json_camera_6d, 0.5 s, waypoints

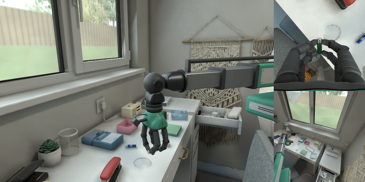R 66 213 680, 3 97 22, -53 -17 83, 9, tips 18 -12 146, 18 13 146, -18 13 146, -18 -12 146. Camera 446, -3 -97 -22
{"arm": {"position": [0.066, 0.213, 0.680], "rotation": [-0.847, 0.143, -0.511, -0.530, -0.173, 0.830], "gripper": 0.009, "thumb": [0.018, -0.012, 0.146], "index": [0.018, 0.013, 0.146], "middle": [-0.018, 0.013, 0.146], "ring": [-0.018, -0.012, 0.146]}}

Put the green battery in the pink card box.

{"arm": {"position": [0.005, 0.174, 0.859], "rotation": [-0.999, 0.035, -0.016, -0.023, -0.219, 0.975], "gripper": 0.000, "thumb": [0.018, -0.001, 0.141], "index": [0.018, -0.003, 0.139], "middle": [-0.018, -0.003, 0.139], "ring": [-0.018, 0.004, 0.139]}}
